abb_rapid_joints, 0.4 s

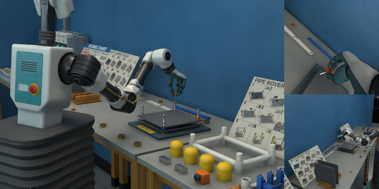R joints 59 -3 76 -15 -93 16, 678 -244 142, 0 0 -100, 94 -34 0, 13, tips 15 30 124, 24 59 125, 6 56 125, -10 43 56, -22 42 51. Torso joints 240. Base. Camera -1206 -1202 615, 83 51 -22, 52 -85 0
MoveAbsJ [59.3,-2.9,76.3,-14.9,-92.8,16.2], vmax, fine, tool0;
g_MoveTo 12.7;
Set_thumb [15.0,30.2,124.2];
Set_index [23.7,59.4,125.0];
Set_middle [5.8,56.5,125.4];
Set_ring [-9.7,43.3,55.6];
Set_little [-21.7,41.5,51.1];
Set_torso [240.4];
Set_base [0.0,0.0,0.0];

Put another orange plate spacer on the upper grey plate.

MoveAbsJ [57.4,-2.8,76.2,-14.8,-90.9,16.6], vmax, fine, tool0;
g_MoveTo 0.3;
Set_thumb [16.1,42.0,120.7];
Set_index [22.6,54.1,123.2];
Set_middle [5.6,50.5,122.8];
Set_ring [-9.8,43.6,55.4];
Set_little [-21.4,41.5,51.1];
